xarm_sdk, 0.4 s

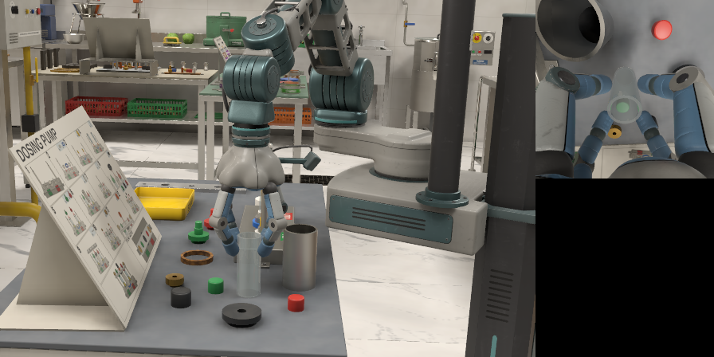R 174 414 91, 0 0 -100, 27 96 0, 49, tips 0 -34 157, 34 0 158, 0 34 157, -34 0 157. Base. Camera -407 1343 463, 49 -84 -24, -86 -51 3
arm.set_servo_cartesian([173.8, 414.3, 91.0, -179.8, -0.2, 164.1])
arm.set_gripper_position(258)
arm.move_thumb(0.0, -33.8, 157.1)
arm.move_index(34.1, 0.0, 157.7)
arm.move_middle(0.0, 33.9, 157.4)
arm.move_ring(-33.9, 0.0, 157.4)
base.move(0.0, 0.0, 0.0)

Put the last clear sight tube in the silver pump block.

arm.set_servo_cartesian([173.8, 414.5, 90.6, -179.8, -0.2, 164.1])
arm.set_gripper_position(207)
arm.move_thumb(0.0, -29.8, 157.1)
arm.move_index(29.1, 0.0, 157.7)
arm.move_middle(0.0, 28.9, 157.4)
arm.move_ring(-28.9, 0.0, 157.4)
